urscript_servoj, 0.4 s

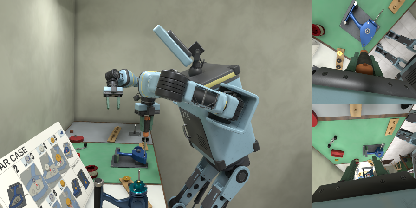R joints 106 69 -69 105 -63 81 127, 470 -288 230, 2 56 -83, -100 2 -1, 48. L joints 133 22 -97 121 -76 81 20, 356 40 200, 0 -1 -100, -98 -22 1, 32. Torso joints 420. Base. Camera 660 1098 540, -30 -93 -19, -95 30 7
servoj([1.8436, 1.2075, -1.2089, 1.8345, -1.1040, 1.4170, 2.2144]) # right
rq_move(143) # right
servoj([2.3204, 0.3811, -1.6877, 2.1114, -1.3203, 1.4159, 0.3451]) # left
rq_move(180) # left
set_torso([0.420])
set_base([0.000, 0.000, 0.0000])

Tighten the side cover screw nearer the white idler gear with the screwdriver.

servoj([1.8398, 1.2066, -1.2114, 1.8330, -1.1050, 1.4146, 2.2122]) # right
servoj([2.2364, 0.3891, -1.6208, 2.1057, -1.3566, 1.4844, -0.5390]) # left
rq_move(255) # left
set_torso([0.421])
